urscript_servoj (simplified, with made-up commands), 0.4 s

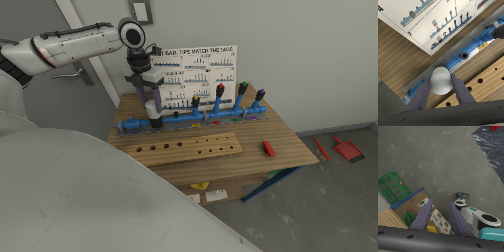R joints 104 85 -78 122 -75 110 -46, 320 -384 193, 1 0 -100, -100 7 -1, 45. L joints 104 78 -96 111 95 -96 44, 393 394 117, 0 0 -100, 19 -98 0, 54. Torso joints 362. Base. Head 33 49. Camera 135 43 468, 55 36 -75, 55 -84 0
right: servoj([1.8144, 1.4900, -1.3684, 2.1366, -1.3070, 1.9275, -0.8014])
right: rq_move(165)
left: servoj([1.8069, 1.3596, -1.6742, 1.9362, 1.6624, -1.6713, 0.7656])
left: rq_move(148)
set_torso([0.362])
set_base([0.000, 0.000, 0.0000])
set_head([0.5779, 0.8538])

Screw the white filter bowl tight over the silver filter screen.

left: servoj([1.8468, 1.3582, -1.7190, 1.9349, 1.6693, -1.6632, -0.0342])
left: rq_move(168)
set_base([0.000, 0.000, -0.0003])
set_head([0.5767, 0.8538])
